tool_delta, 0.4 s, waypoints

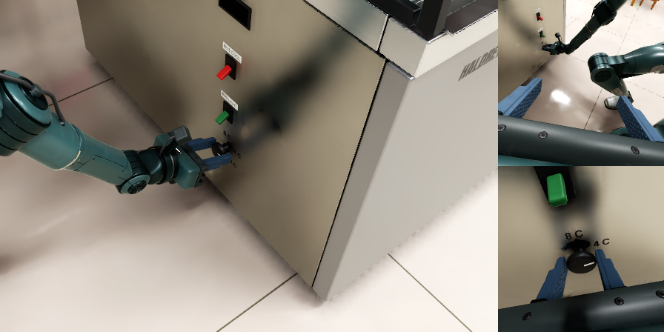R -5 840 733, 72 36 59, 63 0 -78, 42. L -647 445 801, 75 50 -43, -52 5 -85, 110. Camera 1036, 5 77 64, 100 -7 0

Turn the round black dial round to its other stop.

R499498500499501592494 L500500500
